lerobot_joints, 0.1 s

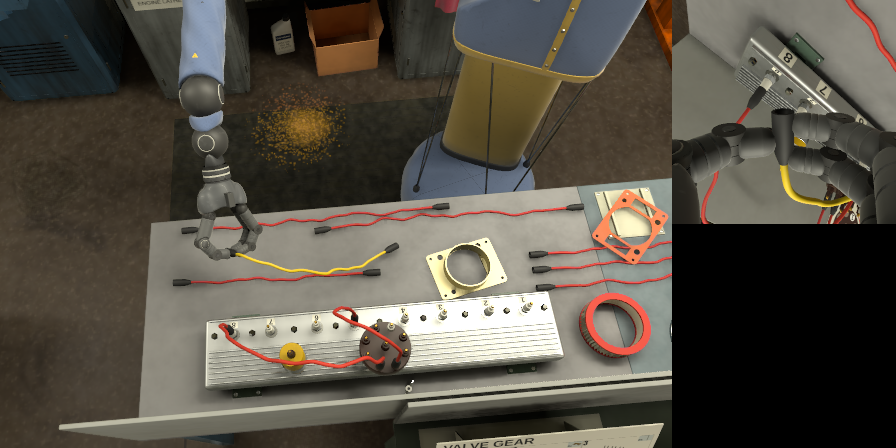R joints 89 77 -104 102 -25 1 -39, 875 -494 196, 68 37 -64, -71 56 -43, 9, tips 0 -17 157, 15 14 160, -15 14 159. Torso joints 761. Base. Camera 1197 -87 1350, -38 -17 -91, -35 94 -3
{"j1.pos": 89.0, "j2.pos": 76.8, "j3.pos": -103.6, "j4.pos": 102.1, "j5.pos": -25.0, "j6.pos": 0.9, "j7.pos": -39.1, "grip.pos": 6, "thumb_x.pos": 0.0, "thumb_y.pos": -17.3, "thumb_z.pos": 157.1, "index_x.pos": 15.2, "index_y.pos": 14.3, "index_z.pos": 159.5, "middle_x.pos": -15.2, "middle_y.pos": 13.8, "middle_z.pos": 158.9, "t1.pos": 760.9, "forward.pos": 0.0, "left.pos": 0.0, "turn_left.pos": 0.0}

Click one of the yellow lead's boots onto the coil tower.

{"j1.pos": 83.1, "j2.pos": 77.0, "j3.pos": -101.7, "j4.pos": 105.4, "j5.pos": -11.2, "j6.pos": -1.4, "j7.pos": -30.6, "grip.pos": 0, "thumb_x.pos": 0.0, "thumb_y.pos": 3.5, "thumb_z.pos": 144.1, "index_x.pos": 15.2, "index_y.pos": -5.3, "index_z.pos": 148.8, "middle_x.pos": -15.2, "middle_y.pos": -4.1, "middle_z.pos": 148.6, "t1.pos": 760.9, "forward.pos": 0.0, "left.pos": 0.0, "turn_left.pos": 0.0}
